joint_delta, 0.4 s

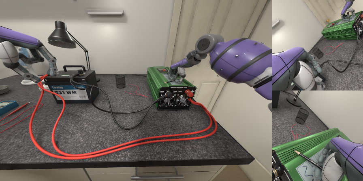R joints 124 39 -65 68 80 -77 1, 678 -214 146, 1 1 -100, 90 43 2, 8, tips 17 30 106, 18 63 107, 6 43 75, -10 41 66. L joints 144 76 -66 116 96 -83 18, 456 272 263, 20 0 -98, -89 42 -18, 24, tips 15 -28 124, 24 -66 125, 6 -67 126, -10 -40 66. Torso joints 342. Base. Head 0 29. Camera 201 0 349, 88 0 -48, 0 -100 0

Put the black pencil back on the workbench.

R499500500501500501500492t500505500i500493500m500500500r500500500 L500500500500500500500499t500500500m500500500r500500499
